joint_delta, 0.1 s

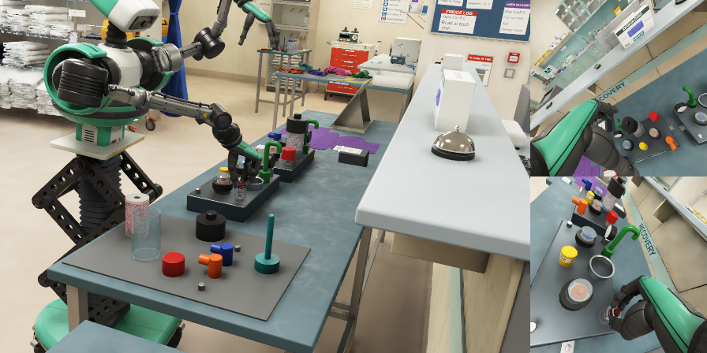R joints 113 60 -118 105 104 -41 -16, 508 -183 100, 0 -4 -100, 60 80 -3, 13, tips 15 31 124, 24 58 125, 6 61 125, -10 41 60, -22 40 54. L joints 118 60 -61 107 87 -108 44, 426 252 447, 0 0 -100, -100 0 0, 96, tips 15 12 123, 21 -106 124, 4 -106 125, -13 -107 122, -28 -104 102. Torso joints 273. Base. Camera 818 -1459 575, -18 93 -33, 97 21 8

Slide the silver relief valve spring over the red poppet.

R498499501498503499495504t500498500i500504500m500503500r500500500l501500500 B500500500
